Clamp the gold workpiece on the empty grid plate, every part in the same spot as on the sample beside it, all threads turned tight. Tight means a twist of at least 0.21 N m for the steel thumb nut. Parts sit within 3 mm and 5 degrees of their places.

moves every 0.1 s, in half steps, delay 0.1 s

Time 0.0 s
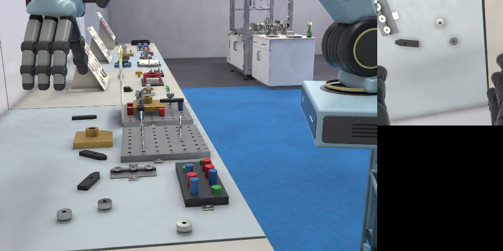C515 R438532469500600500483500401152t500408676i530590678m500590678r470590678e539418504

hold
Ri500503499r500503499
Ri500513494r500513494
Ri500520490r500520490
Ri500527483r500527483
Ri500521485r500521485
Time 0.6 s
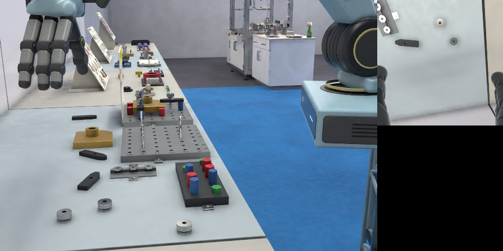C515 R438532469500600500484500401152t500408676i530606671m500590678r470606671e539418504

Ri500514489r500514489
Ri500507494r500507494
hold
hold
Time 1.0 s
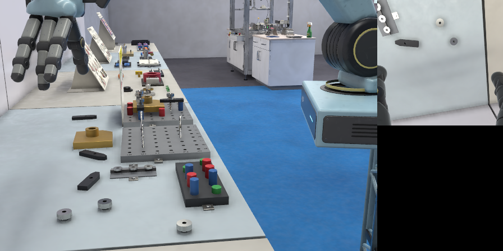C515 R438532469500600500484500401152t500407676i530624658m500590678r470624658e539418504

R512502499502506501500t500504500m500497500
R531504496503514504500t500507500m500493500
R555506489504522509500t500510500m500490500
R575508488508532511500t500510499m500490499
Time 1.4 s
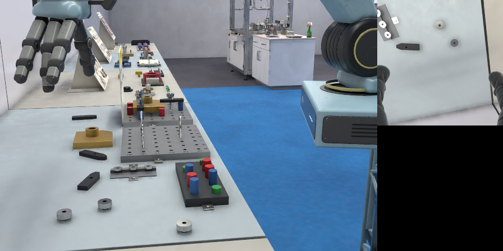C515 R443533469498600502476501403148t500413676i530624657m500584679r470624657e542416504

R590512485510538512500t500509499m500490499
R598514482511542514500t500508500m500490500
R602514484511544514500t500507500m500490500
R603512482509544513500t500506500m500489500
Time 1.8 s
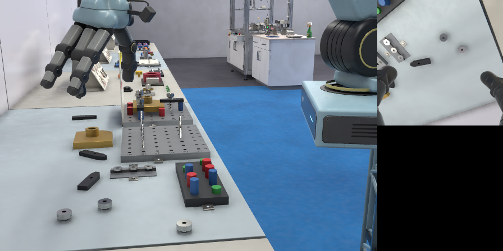C515 R462536465490599510449504414124t500424676i530624657m500571678r470624657e558409500

R600514483510544512500t500507500m500489500
R600514483512544513500t500507500m500489500
R594514482512542513500t500508499m500489500
R587514483510538512500t500509500m500489500
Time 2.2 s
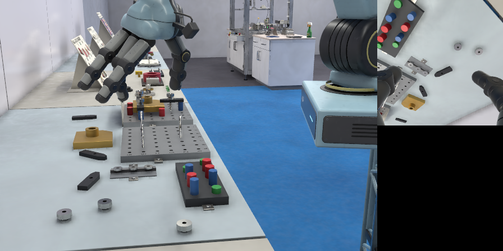C515 R484539462485596522423502436103t500431676i530624657m500558678r470624657e572405498

R571510488507532508500t500509500m500489500
R551508492504524504500t500509500m500488500
R530504495504514502500t500509500m500488500
R513502497t500509500m500488500
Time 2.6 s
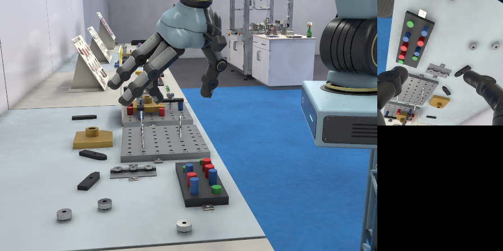C515 R498541460484594530411500454079t500441676i530624657m500544678r470624657e579403497

Rt500509500m500489500
Rt500510500m500495500
Rt500511500m500495500
Rt500511500m500496500
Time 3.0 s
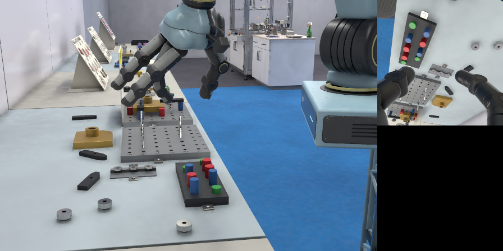C515 R498541459485594531411500455058t500452676i530624657m500533678r470624657e579403496

Rt500512500
Rt500512500
Rt500505499i500499501m500491498r500499501 B500500499
Rt500501500i500501500m500500501r500501500 B500500495
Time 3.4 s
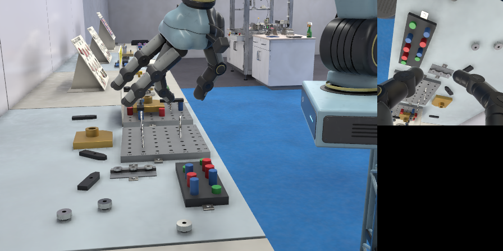C515 R498541459485594531411500455041t500465676i530624657m500529678r470624657e579403496

Rt500502500m500502501 B499500488
Rt500503500m500504501 B498500480
B498500474
R499500502 B498500468
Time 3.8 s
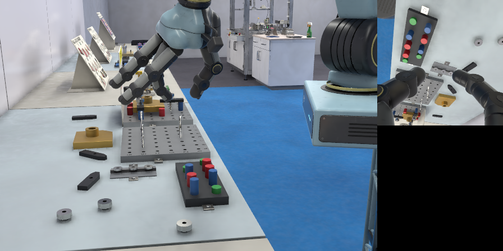C515 R497541464486594531409500459039t500467676i530624657m500529678r470624657e579403498

B497500462
R501500503 B497500455
B497500450
R499500502500502500500 B496500445
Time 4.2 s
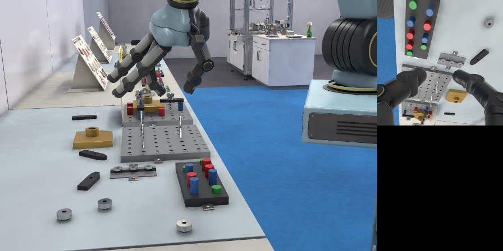C515 R493541479490594533405500470038t500468676i530624658m500529678r470624658e578403502

B495500440
B495500435
B495500432
B495500429
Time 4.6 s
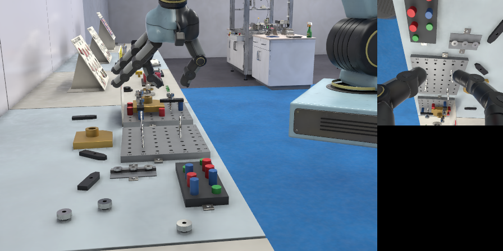C515 R491541503496594534401500489038t500468676i530624658m500529678r470624658e579404509

R502500501 B495500425
B494500423
B494500422
B494500420
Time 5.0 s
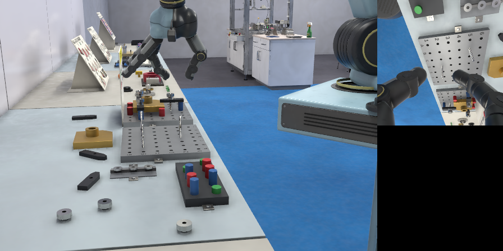C515 R495541531504594534401500512038t500468676i530624658m500529678r470624658e581404517

B494500419
B494500420
B494500421
B494500421
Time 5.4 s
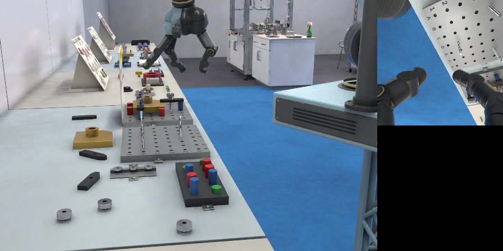C515 R505541559512594532406500535038t500468676i530624658m500529678r470624658e586404525

B494500423
B494500426
B495500429
B495500432
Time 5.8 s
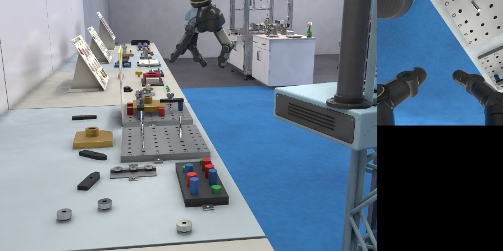C515 R521541583519594528417500555038t500468676i530624658m500529678r470624658e592404531

B495500436
B495500440
B496500445
B496500451
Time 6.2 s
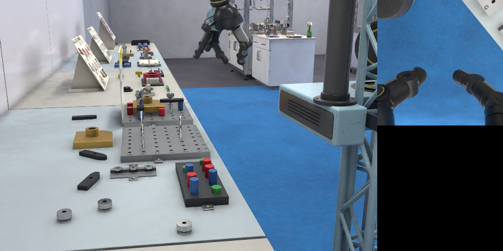C515 R538541599524594524429500570038t500468676i530624658m500529678r470624658e598404535

B497500457
B497500463
R498500499 B498500469
B498500476
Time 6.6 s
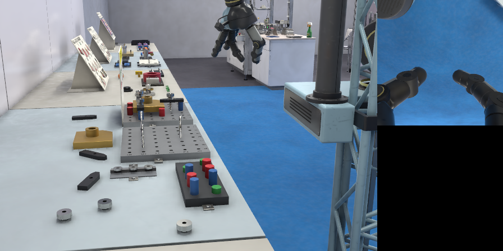C515 R551541608527594521438500579038t500468676i530624658m500529678r470624658e603403537

B498500482
R498500499 B499500489
hold
R500500500500498500500 B505500500
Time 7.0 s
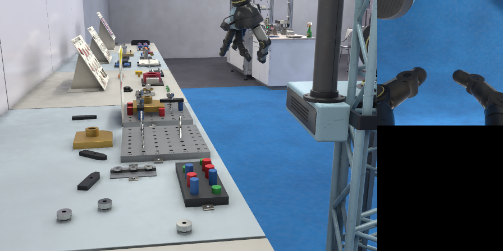C515 R556541611528594520442500581038t500468676i530624658m500529678r470624658e605404538

B514500501
B524500502
B534500503
B542500503
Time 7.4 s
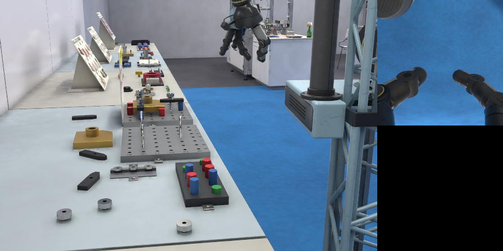C515 R556541618528594520441500581038t500468676i530624658m500529678r470624658e605403543

B550500503
B557501502
B562501502
B566500500
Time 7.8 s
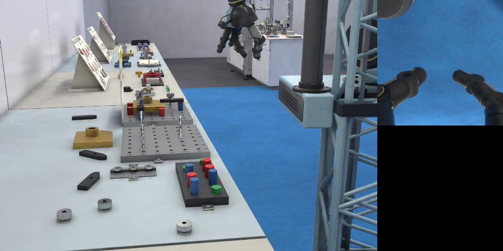C515 R555541640528594520441500580038t500468676i530624658m500529678r470624658e605403564

B568500499
B569500501
B568500501
B565500501
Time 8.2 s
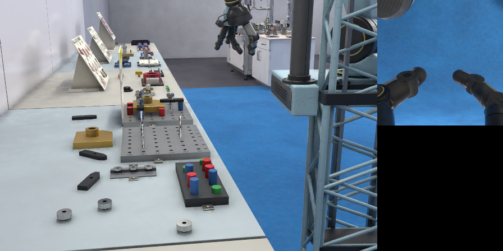C515 R555541670528594520441500581038t500468676i530624658m500529678r470624658e605403593

B561500501
B556500500
B550500500
B542500500
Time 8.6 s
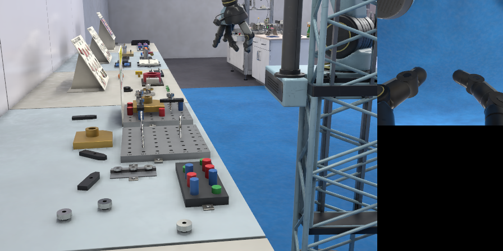C515 R555541696528594520441500580038t500468676i530624658m500529678r470624658e604403620

B532500501
B522500500
B513500500
B505500501
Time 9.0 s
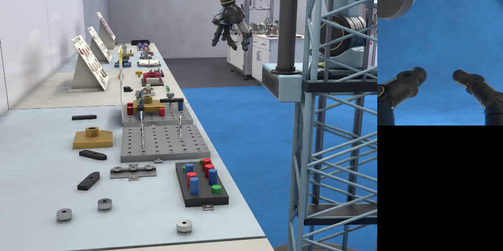C515 R554541708528594520441500580038t500468676i530624658m500529678r470624658e604404635

B500500504
B500500509
B501500516
B501500523
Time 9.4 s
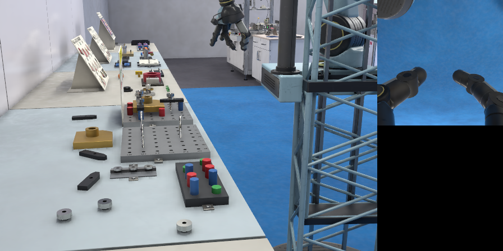C515 R552541707527594521439500579038t500468676i530624658m500529678r470624658e604403635

B501500529
R499498497 B501500535
B502500540
B503500545
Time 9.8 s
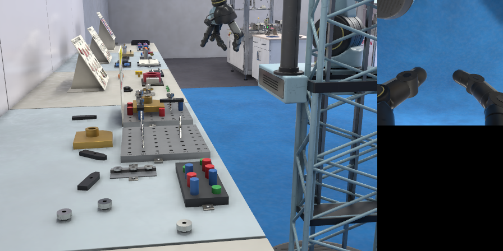C515 R542541700525594523432500573038t500468676i530624658m500529678r470624658e601403634

B503500551
R500500500 B503500556
B503500560
R498500499 B504500564
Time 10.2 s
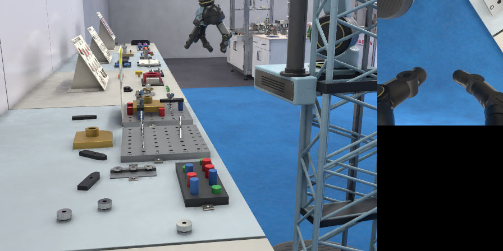C515 R527541687521594527421500561038t500468676i530624658m500529678r470624658e596403631

B504501567
B504501570
B504501573
B504501576
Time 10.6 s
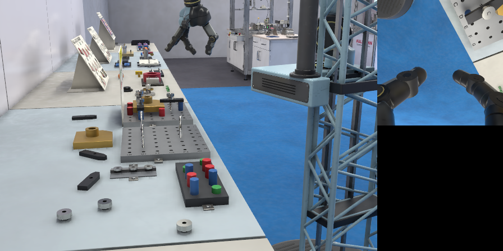C515 R511541666515594531410500544038t500468676i530624658m500529678r470624658e590404626

B504501578
B504501579
B505501580
B505501580
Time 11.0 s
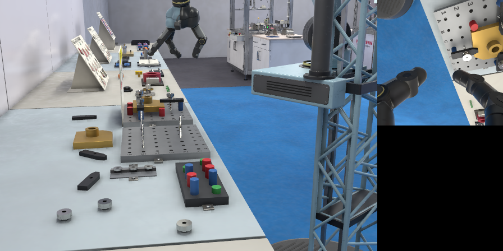C515 R498541639508594533402500522038t500468676i530624658m500529678r470624658e584404619

B504501580
B504501580
B504501580
B504501578
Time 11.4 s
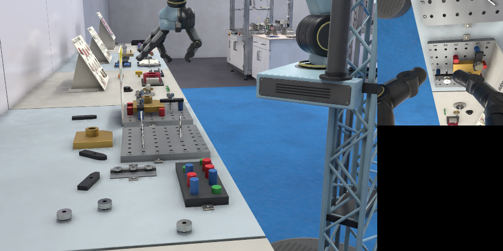C515 R492541609499594534400500497038t500468676i530624658m500529678r470624658e581404610

B504501576
B504501574
B504501571
B504501568
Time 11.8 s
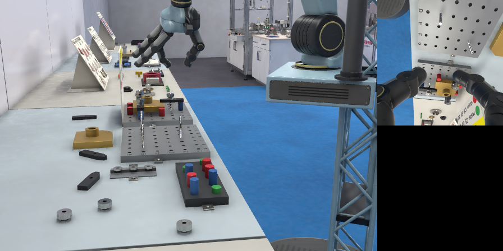C515 R493541580492594533403500475038t500468676i530624658m500529678r470624658e579404601

B503501565
B503501561
B503501556
B503501552
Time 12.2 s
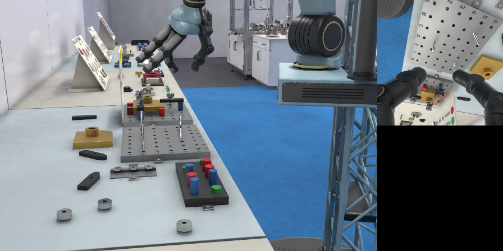C515 R499541557485594531410500456038t500468676i530624658m500529678r470624658e580404593

B502501547
B502501542
R499500502 B501501536
B501501531
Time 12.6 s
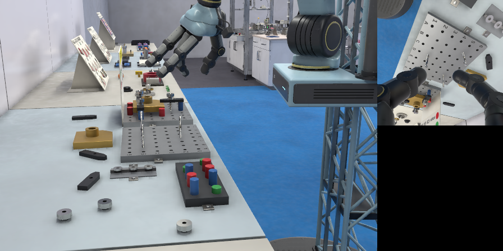C515 R506541541481594529417500445038t500468676i530624658m500529678r470624658e581404588

B501501526
B501501520
R499500502 B501501513
R500500504 B500501507
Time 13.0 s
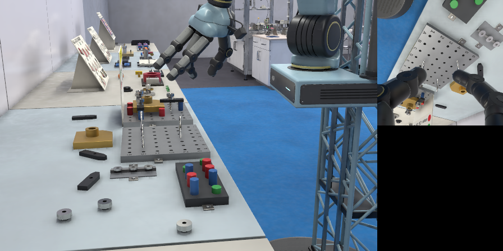C515 R511541533479594527421500439038t500468676i530624658m500529678r470624658e582404585

hold
hold
hold
hold
R500498500
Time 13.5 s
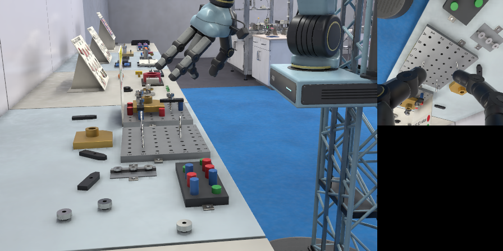C515 R511541533479594527421500438038t500468676i530624658m500529678r470624658e583403585

hold
hold
hold
R497492483496500498500t500501500i500501499m500498500r500501499 B500500500
R495486462495500497500t500504499i500499500m500493498r500499500
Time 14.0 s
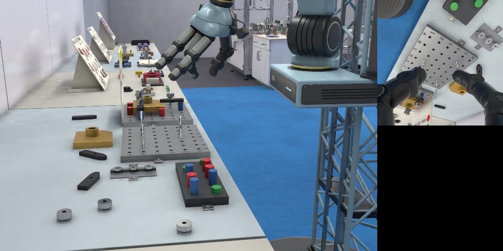C515 R511541533479594527421500438038t500468676i530624658m500529678r470624658e583403585

R491492433490500493500t500501500i500501499m500499500r500501499
R488502407487500491500t500501500i500503497m500501500r500503497
R483512391484500492500i500503497r500503497
R484520385482502491500i500504496r500504496
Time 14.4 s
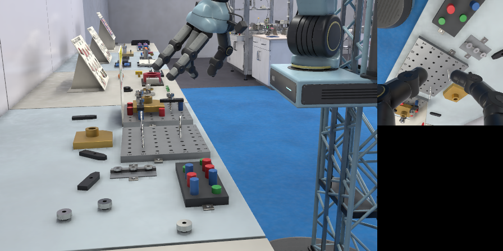C515 R510540519483596521421500438034t500469676i530621660m500527678r470621660e578405580

R486532385480502490500i500505496
R484546389480500490500i500503497r500503497
R485562396482500491500i500503497
R488576409484500492500
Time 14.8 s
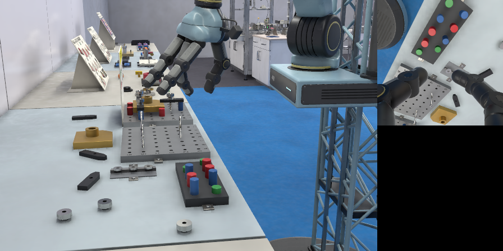C515 R506546494490599509421498439035t500469676i530624658m500528678r470621661e567412568

R491592424486500493500r500503497
R493602443487500496500
R495604462490500497500r500503497
R497596479494500499500r500503497
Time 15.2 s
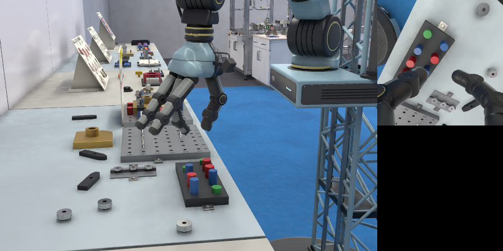C515 R504565477496600500420497440035t500469676i530625657m500528678r470619662e554423554

R500572491r500503497
R501548498r500503497
R501528503
R499518502r500505496
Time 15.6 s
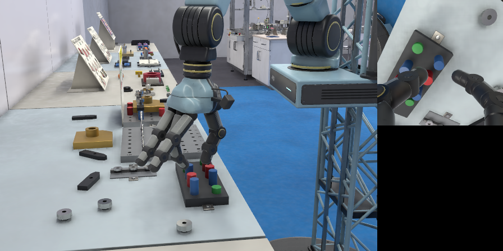C515 R504581474497600498420496440035t500469676i530625657m500528678r470616664e547430547

hold
R502502501
Rr500505496
Rr500505496
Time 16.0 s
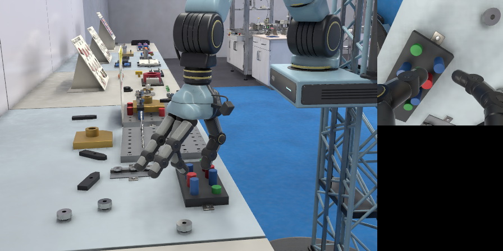C515 R504584474496600497420496440035t500469676i530625657m500528678r470620661e547431546

Rt500501500m500498500
R497502501t500505500m500495500
R497510501
R497532501t500505500m500495500
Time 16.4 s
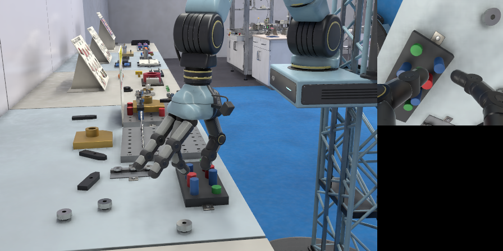C515 R503584474496600497420495440030t500472676i530625657m500525678r470623659e547431546

R500548500t500505500m500495500
R500540500t500505500m500495500
R500520500t500505500m500495500
Rt500505500m500495500
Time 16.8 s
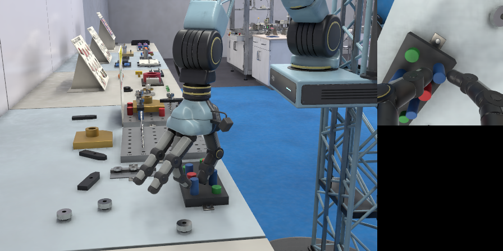C515 R503592474497600498420496440019t500477676i530625657m500519678r470623659e544435542

Rt500500501m500499500
Rt500502499i500498501m500495498r500501499
Rt500505497i500493506m500491496r500498502
Rt500508497i500493506m500488496r500493506
R500496500i500492506m500489496r500491507
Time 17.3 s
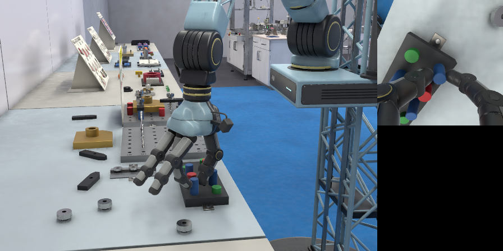C515 R503593474496600497420496440016t500478676i530622659m500518678r470622660e544436542

R502482501i500492506r500491507
R499466502i500492506r500493505
R495446506i500492505r500494504
R486438515i500492505
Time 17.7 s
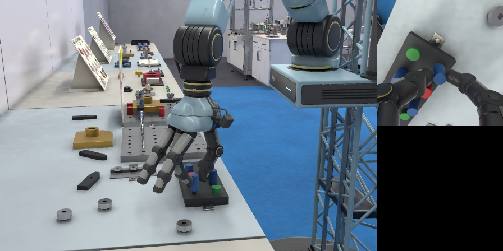C515 R503589474496600497420495440015t500479676i530612666m500517678r470612668e545434544

R460450545i500492505r500495503
R432472578i500492505r500495503
R419488598i500491504r500495503
R424496603
